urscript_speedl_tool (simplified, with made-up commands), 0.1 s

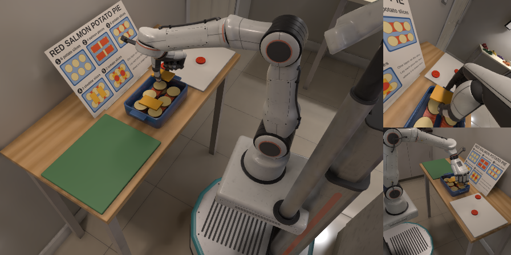R -92 811 949, -9 99 7, 47 -2 88, 25, tips 21 33 177, 21 97 178, 9 62 99, -14 58 88, -31 57 79. Base. Camera 909, 2 77 63, 100 -3 0

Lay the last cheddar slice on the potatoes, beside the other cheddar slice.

speedl(in_tool([-0.068, -0.132, 0.061, 0.00, 0.06, -0.02]), a=5)
rq_move(236)
set_thumb([0.000, 0.000, 0.000])
set_index([0.000, 0.000, 0.000])
set_middle([0.000, 0.000, 0.000])
set_ring([0.000, 0.000, 0.000])
set_little([0.000, 0.000, 0.000])
set_base([0.000, 0.000, 0.00])
